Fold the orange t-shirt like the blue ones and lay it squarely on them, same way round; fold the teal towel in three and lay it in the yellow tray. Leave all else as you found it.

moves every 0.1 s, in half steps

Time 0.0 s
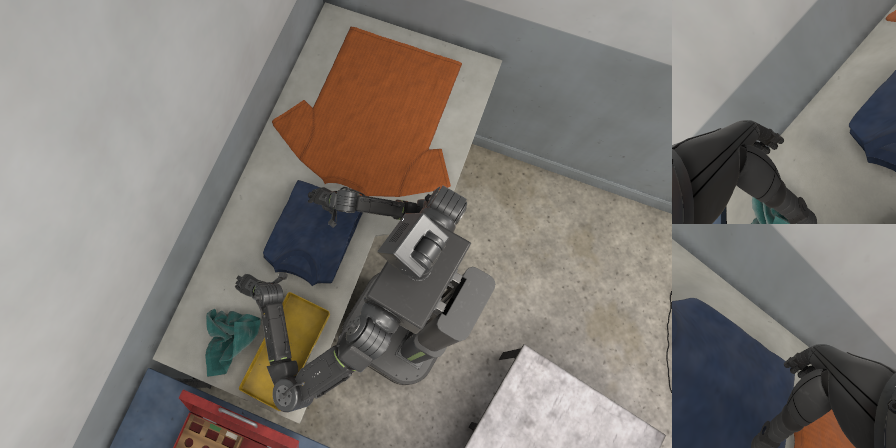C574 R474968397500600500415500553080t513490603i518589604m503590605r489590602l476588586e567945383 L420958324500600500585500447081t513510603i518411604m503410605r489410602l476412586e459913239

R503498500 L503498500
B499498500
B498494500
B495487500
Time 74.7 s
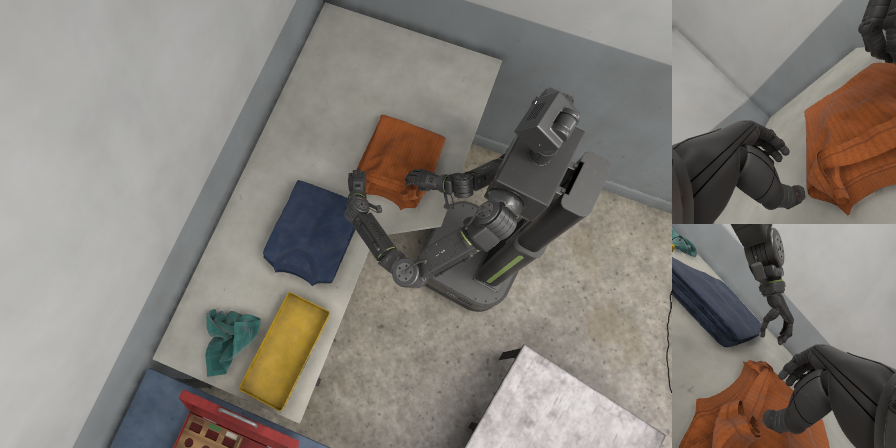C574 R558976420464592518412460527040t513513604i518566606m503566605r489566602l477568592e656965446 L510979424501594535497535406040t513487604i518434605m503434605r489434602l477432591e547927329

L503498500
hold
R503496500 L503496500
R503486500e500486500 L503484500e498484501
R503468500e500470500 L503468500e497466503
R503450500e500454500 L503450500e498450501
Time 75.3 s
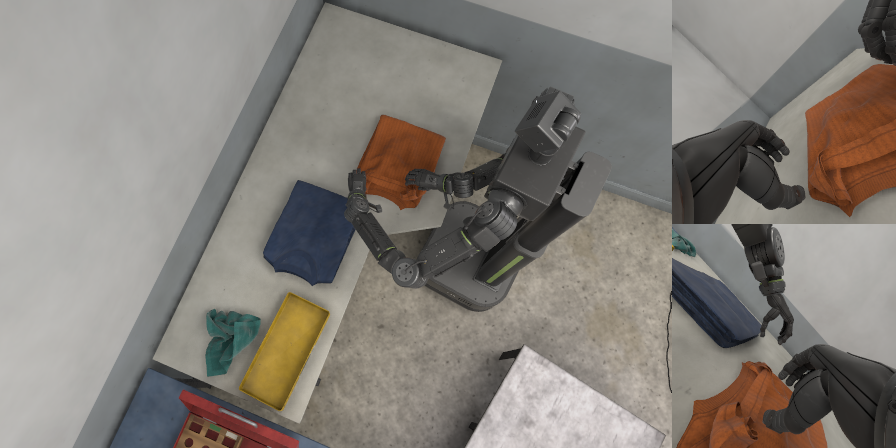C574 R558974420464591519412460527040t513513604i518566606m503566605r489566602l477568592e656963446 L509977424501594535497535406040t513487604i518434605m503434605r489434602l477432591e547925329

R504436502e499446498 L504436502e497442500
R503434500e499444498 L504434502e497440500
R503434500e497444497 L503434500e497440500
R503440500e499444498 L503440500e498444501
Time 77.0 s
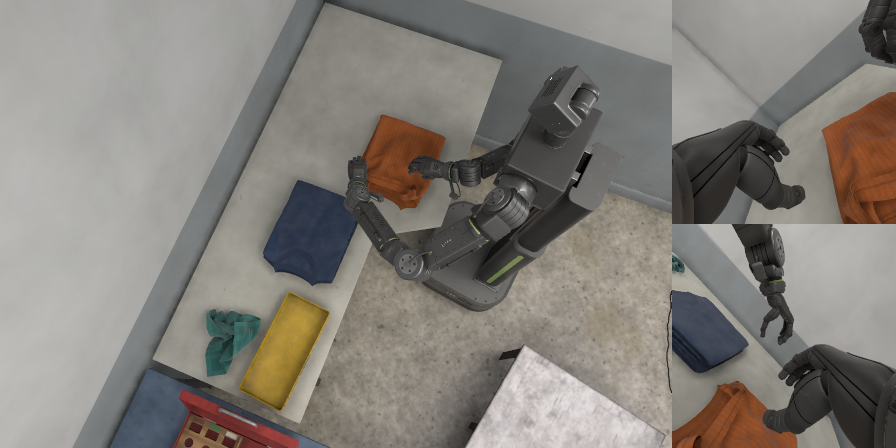C574 R558947420464591519412460527040t513513604i518566606m503566605r489566602l477568592e656935446 L510950424501594535497535406040t513487604i518434605m503434605r489434602l477432591e547897329

B507507472
B511510458
B514512447
B517515438
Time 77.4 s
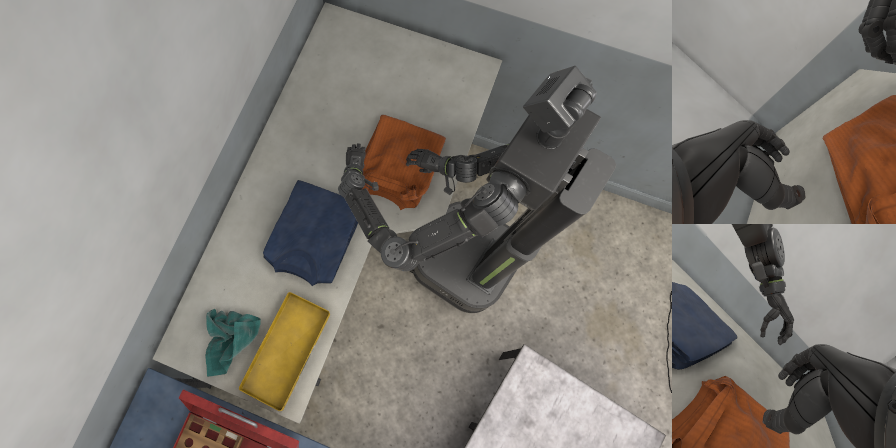C574 R556947428466591523416460537040t513513604i518566606m503566605r489566602l477568592e656935443 L508949438505594535486535407040t513487604i518434605m503434605r489434602l477432591e535897339

B519517430
R504498502 B521518424
B521518421
B521518421
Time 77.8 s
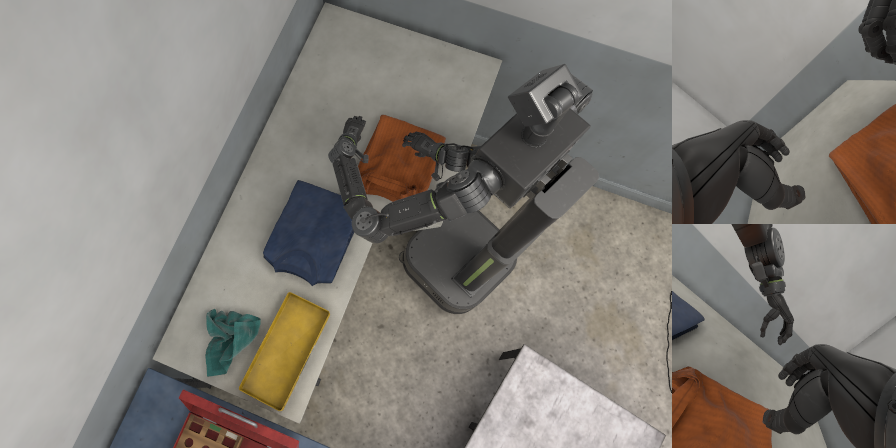C574 R553947445472591529426460554040t513513604i518566606m503566605r489566602l477568592e655935439 L509950465512594533467535412040t513487604i518434605m503434605r489434602l477432591e514897363

L504498502498500501500 B521518424
L504498499 B520517428
B518515435
B515513444
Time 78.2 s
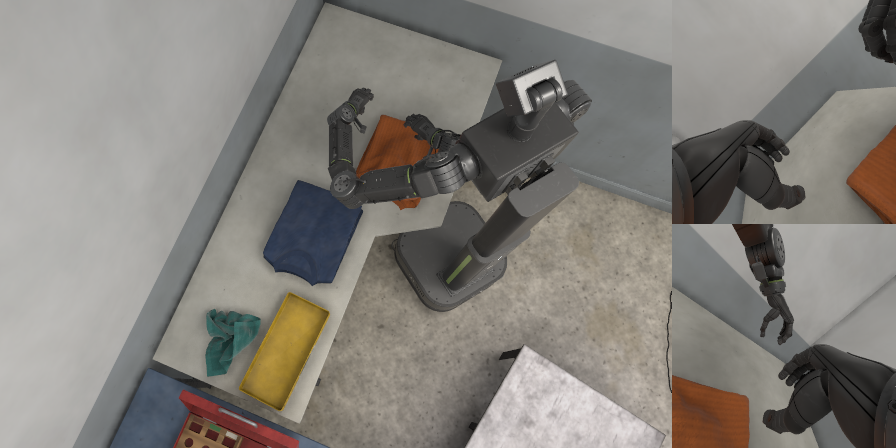C574 R555947463479591534439460568040t513513604i518566606m503566605r489566602l477568592e653935434 L515950491519594529449534421040t513487604i518434605m503434605r489434602l477432591e499897390

B512511455
B508508468
B505504481
hold
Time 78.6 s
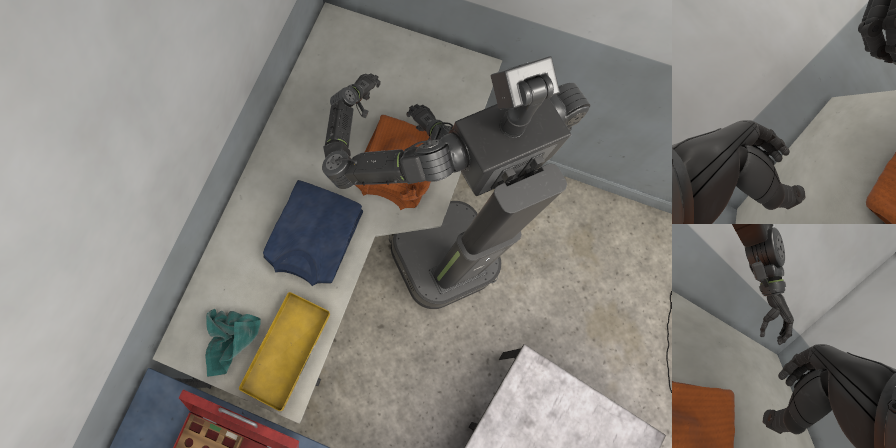C574 R557947470482591536445460574040t513513604i518566606m503566605r489566602l477568592e652935432 L520950502521594527442534426040t513487604i518434605m503434605r489434602l477432591e494897404

hold
hold
hold
hold
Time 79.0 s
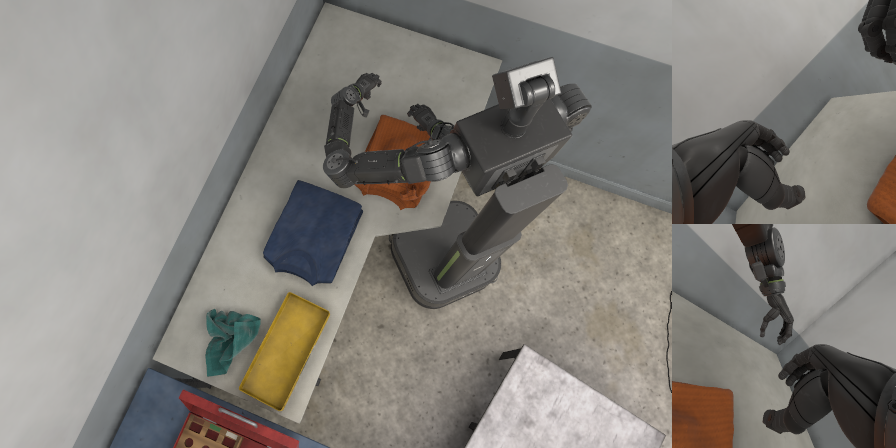C574 R557947470482591537446460574040t513513604i518566606m503566605r489566602l477568592e651935433 L521949503521594527441534427040t513487604i518434605m503434605r489434602l477432591e494897404

R511506504497504500500t500501500i500499500r500499500l500499500 L510504497498500501500t500499500i500501500l500501500
R522514505494510499500 L522510492495498504500
R539524509489518499500e510498468 L535520486492498506500
R548534514483524498500e509496451 L546528483489496509500
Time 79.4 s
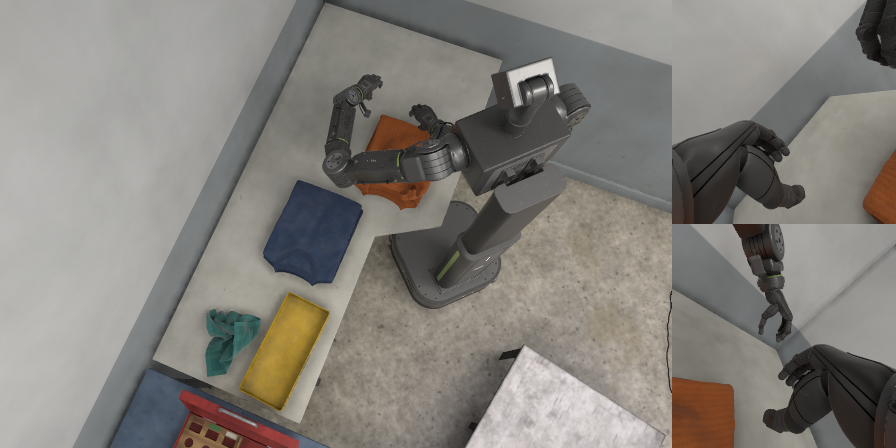C574 R560949471484592535449462577039t513513604i518565606m503566605r489565602l477567592e653935431 L523951502520595525441532426039t513487604i518435605m503434605r489434602l477433591e494897404

R555542516479530497500 L550536482488496510500
R555548519479532497500 L553540482488494510500
R555552519479534497500 L548544483485494510500
R551556520479534497500 L547548484485494510500
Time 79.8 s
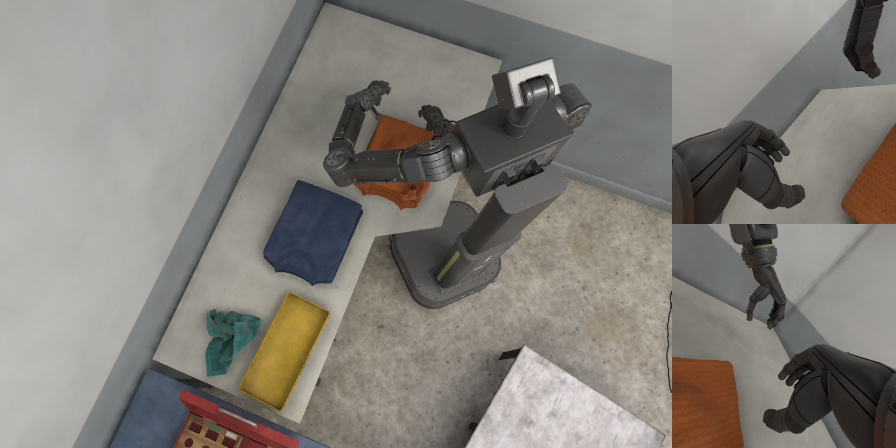C574 R568956474491596526463473589039t513513604i518565606m503566605r489565602l477567592e654934424 L531958499514597518442523422039t513487604i518435605m503434605r489434602l477433591e494897406

R548558520478534495500e499500496 L543550485485496510500
R544558518478534495500e495500507 L541552487486496512500
R539558519478534495500e493502516 L535554489486496512500
R535560520477534498500e490502516 L529556491486494512500
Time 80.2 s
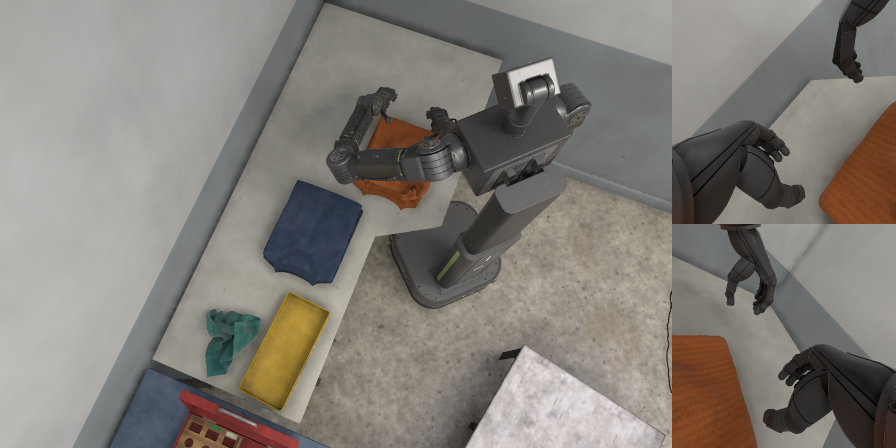C574 R575966477497599514480486597039t513513604i518565606m503566605r489565602l477567592e654934424 L537967497508599510443513419039t513487604i518435605m503434605r489434602l477433591e496900409

R531562521479530497500e489504525 L523558494486496512500
R526564522480528498500e490504529 L522560498486498512500
R522564520482526500500e489502527 L519562505486502512500
R521566522483524501500e487502522 L519566510485502510500
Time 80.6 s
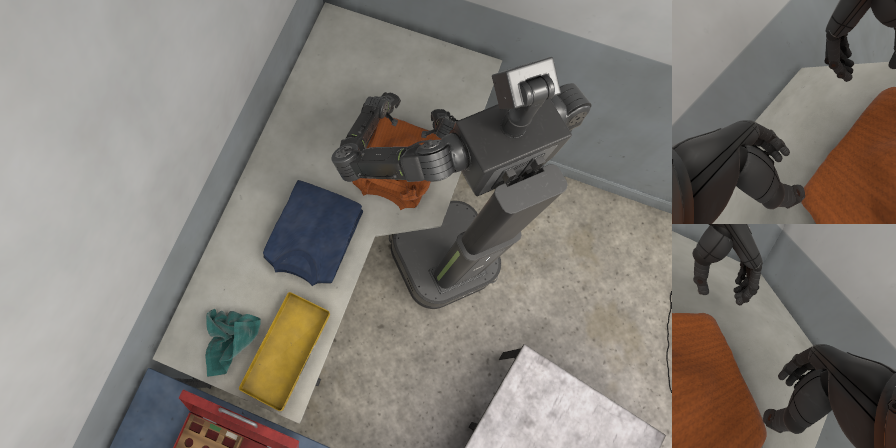C574 R580977481500600503497497600039t513513604i518565606m503566605r489565602l477567592e652935428 L540977496502600502444503417039t513487604i518435605m503434605r489434602l477433591e501904413

R518568519483520501500e489502525 L518566516486504509500
R517566517484518500500e488502526 L518566519488504510500
R513556513487516500500e491500526 L515556518491504508500
R510542509490514501500e491500523 L513544515492502506500
